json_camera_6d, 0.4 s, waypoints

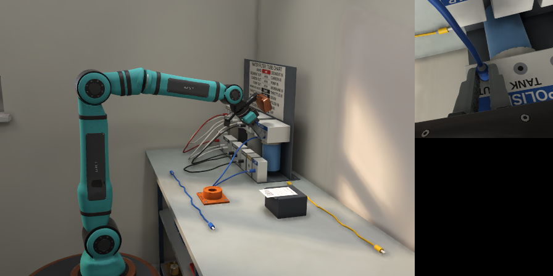R 227 -14 1846, 59 74 33, -25 -22 94, 14. Camera 623, 0 -97 -24
{"arm": {"position": [0.227, -0.014, 1.846], "rotation": [-0.768, 0.639, -0.056, -0.253, -0.222, 0.942], "gripper": 0.014}}

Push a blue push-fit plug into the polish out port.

{"arm": {"position": [0.229, -0.013, 1.847], "rotation": [-0.758, 0.651, -0.051, -0.253, -0.220, 0.942], "gripper": 0.030}}
